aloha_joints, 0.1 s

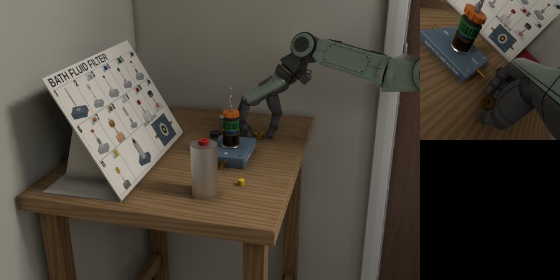R joints 41 12 86 23 -69 -41, 554 -292 19, 0 0 -100, 100 -5 0, 39, tips 20 28 148, 27 86 150, 5 84 150, -16 85 145. Torso joints 770. Base. Camera 659 1023 522, 2 -93 -37, -100 -1 -2
[0.718, 0.210, 1.509, 0.410, -1.213, -0.711, 0.33, 0.020, 0.028, 0.148, 0.027, 0.086, 0.150, 0.005, 0.084, 0.150, -0.016, 0.085, 0.145, 0.770, 0.000, 0.000, 0.000]

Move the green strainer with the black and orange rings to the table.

[0.718, 0.211, 1.520, 0.408, -1.223, -0.706, 0.38, 0.020, 0.024, 0.148, 0.027, 0.089, 0.150, 0.005, 0.088, 0.150, -0.016, 0.088, 0.145, 0.770, 0.000, 0.000, 0.000]
